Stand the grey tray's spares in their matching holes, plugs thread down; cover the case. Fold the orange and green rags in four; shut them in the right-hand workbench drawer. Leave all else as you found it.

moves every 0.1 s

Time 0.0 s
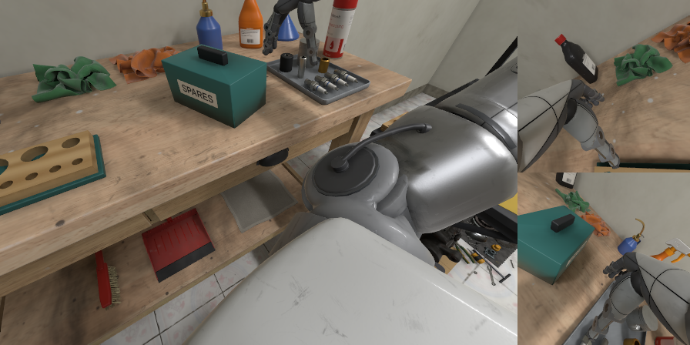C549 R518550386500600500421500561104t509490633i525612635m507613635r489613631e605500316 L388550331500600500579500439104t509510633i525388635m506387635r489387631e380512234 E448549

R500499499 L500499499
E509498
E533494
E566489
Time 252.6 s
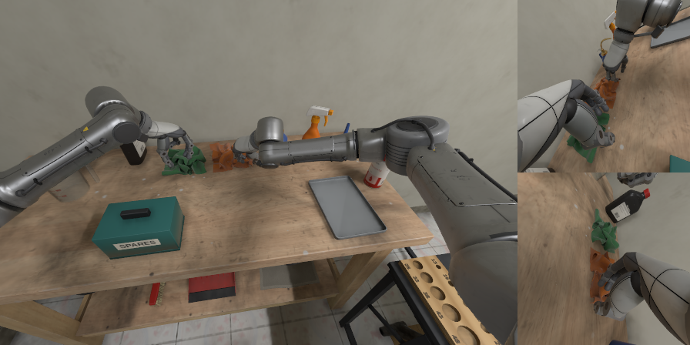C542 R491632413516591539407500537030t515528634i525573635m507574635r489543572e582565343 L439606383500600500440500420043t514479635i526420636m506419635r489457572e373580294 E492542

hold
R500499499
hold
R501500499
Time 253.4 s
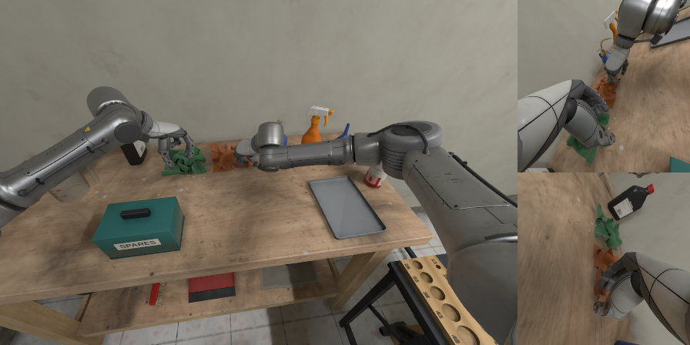C542 R491637415516591539407500537030t515528634i525573635m507574635r489543572e581568343 L439606383500600500440500420043t514479635i526420636m506419635r489457572e373580295 E492542

R502511509
R501506510
R501502510
R501501508
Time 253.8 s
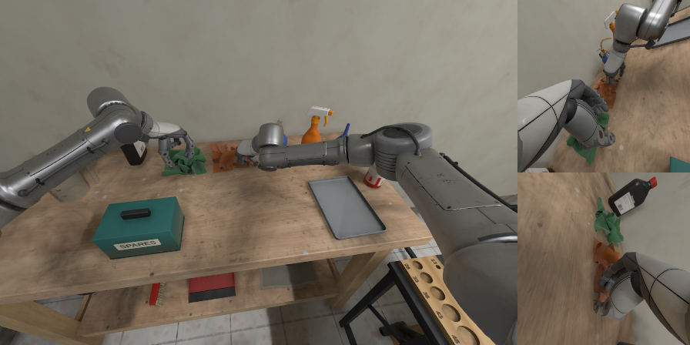C542 R492641420516591539407500537030t515528634i525573635m507574635r489543572e578569343 L439606383500600500440500420043t514479635i526420636m506419635r489457572e373580294 E492542

R500501504
R500501501
hold
hold
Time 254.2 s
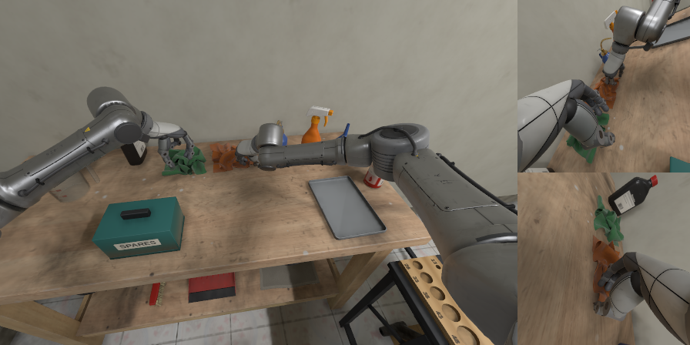C542 R491641421516591539407500537030t515528634i525573635m507574635r489543572e576570343 L439606383500600500440500420043t514479635i526420636m506419635r489457572e373580294 E492542

R504499499501499503500t500499500i500501500m500501500
R507499500502498505500
R507500501502497506500
R504500501502497506500
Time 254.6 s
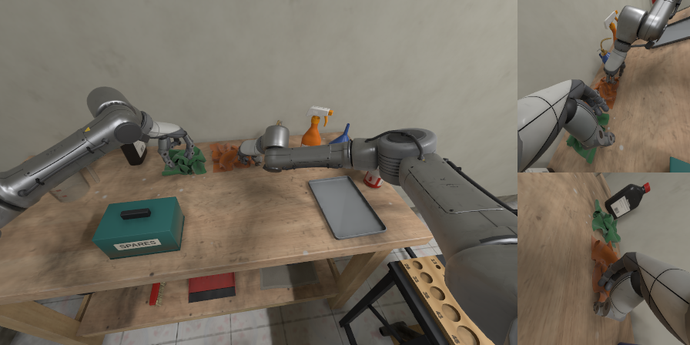C542 R493641422508590542406493533032t515527634i525574635m507575635r489543572e580572342 L439606383500600500440500420043t514479635i526420636m506419635r489457572e373580294 E492542

R502500501
R500500500501499501500
hold
Rt500501500i500499500m500499500
Rt501504500i500496500m500496500
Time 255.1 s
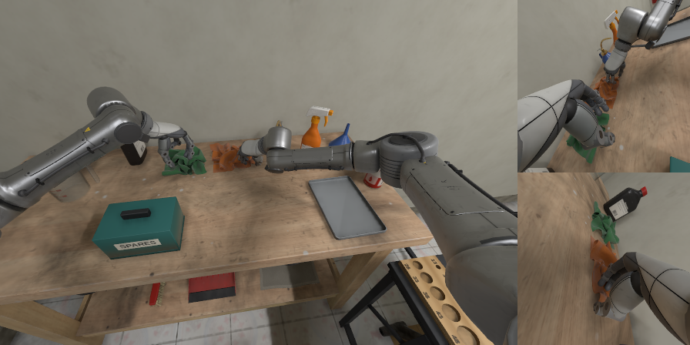C542 R493641422506590543406490532032t515527634i525574635m507575635r489543572e581573342 L439606383500600500440500420043t514479635i526420636m506419635r489457572e373580294 E492542

hold
Rt501504500i500496500m500496500
Rt500503500i500496500m500496500
Rm500496500
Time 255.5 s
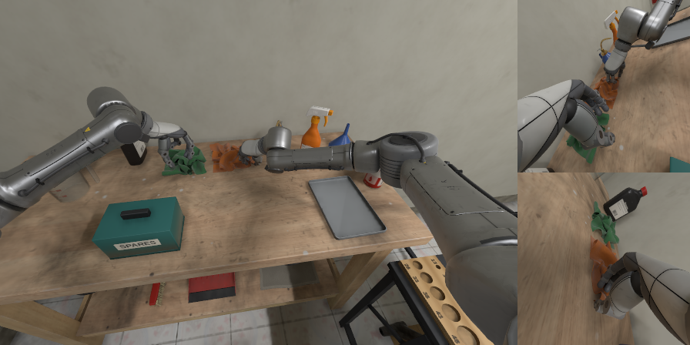C542 R493641422506590543406490532022t515531634i525569635m507570635r489543572e581573342 L439606383500600500440500420043t514479635i526420636m506419635r489457572e373580294 E492542

Rt500503500
Rt500502500m500499500r500500499
Rt501508498i500496499m500496499r500500497
R501499498t501514496i499492498m500493498
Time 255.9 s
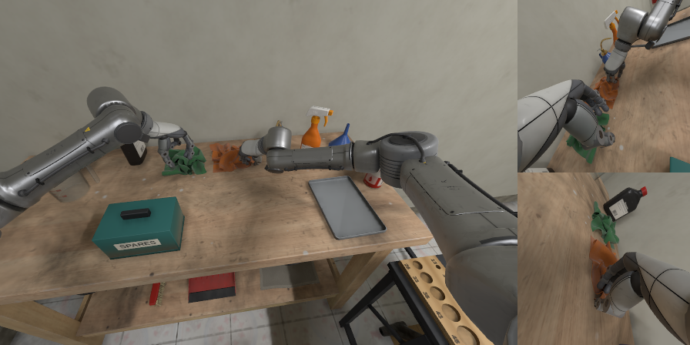C542 R493641422506590543406491532016t516535634i525567635m507567635r489544571e581573342 L439606383500600500440500420043t514479635i526420636m506419635r489457572e373580295 E492542

Rt501514495i499492497m500493497r500500497
Rt500511497i499494499m500494498r500500497
Rt499506498i500496499r500500497
Rt499505498r500500497
Rt500506498i500495499m500496499r500500497
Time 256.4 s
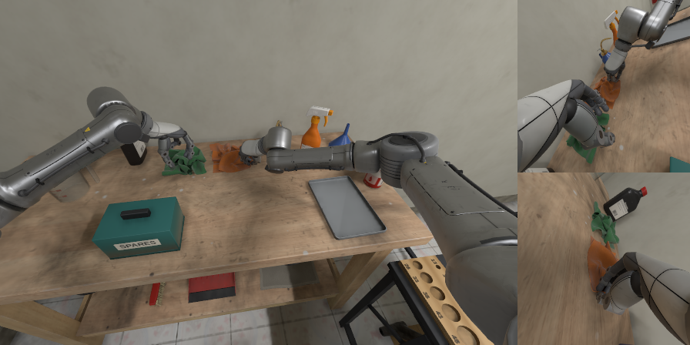C542 R493641422506590543406490532000t518545631i525560634m507561633r489544565e582573342 L439606383500600500440500420043t514479635i526420636m506419635r489457572e373580295 E492542

Rt500507498i499495499r500501497
Rt500507498r500501497
Rt500508497i499495498m499495498r500501497
Rt500508497i499494498r500501498
R500499499t500508497
R499499499t500508497r500502499
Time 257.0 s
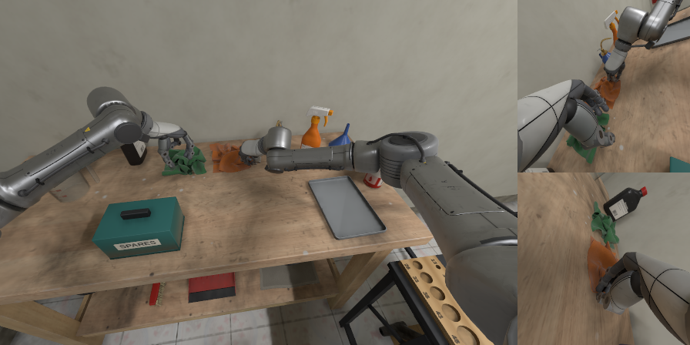C542 R493641422506590543406490532000t518545631i525559634m506559633r489545561e581573342 L439606383500600500440500420043t514479635i526420636m506419635r489457572e373580295 E492542

Rt500509497
Rt500509497
Rt500509497
Rt500509497
R502498497t500509497i499494498
R503496493499501500500t500509497m500496499
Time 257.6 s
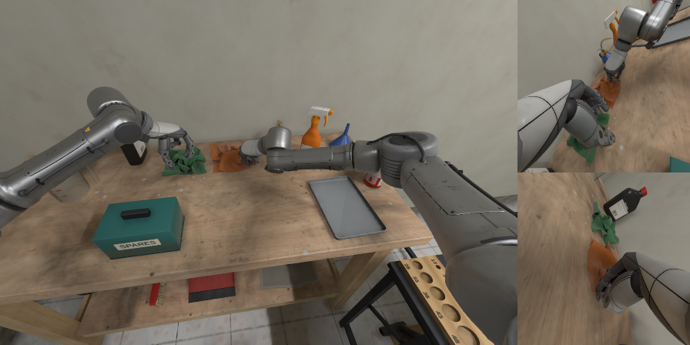C542 R493641422506590543406491532000t518545632i525560635m506559633r489547560e582573342 L439606383500600500440500420043t514479635i526420636m506419635r489457572e373580294 E492542

R504492488498501499500t500509497
R504489483497501499500t500509497i499493498m500495498
R506489481496501499500t500509497
R508489480496501499500t500510497m500495498
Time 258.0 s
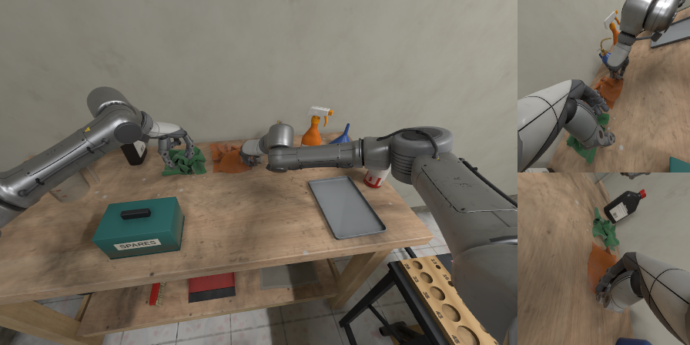C542 R495637415508592539406493534000t518545632i525559635m506559634r489547560e586570341 L439606383500600500440500420043t514479635i526420636m506419635r489457572e373580295 E492542

R510490481496501499500t500510496
R511491481495500500500t500510496i498493497m500494498
R512492482494500500500t500511496
R513493482494500500500t500511496
